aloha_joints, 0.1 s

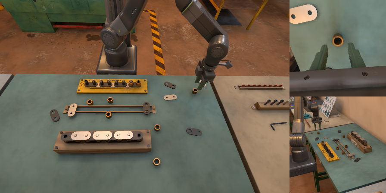R joints -66 42 79 0 59 -25, 339 463 69, 0 0 -100, 100 1 0, 39. Torso joints 441. Base. Camera 837 140 626, -60 5 -80, 2 100 5
[-1.149, 0.741, 1.374, 0.000, 1.027, -0.434, 0.36, 0.441, 0.000, 0.000, 0.000]

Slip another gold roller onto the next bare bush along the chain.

[-1.149, 0.773, 1.390, 0.000, 0.981, -0.434, 0.36, 0.441, 0.000, 0.000, 0.000]
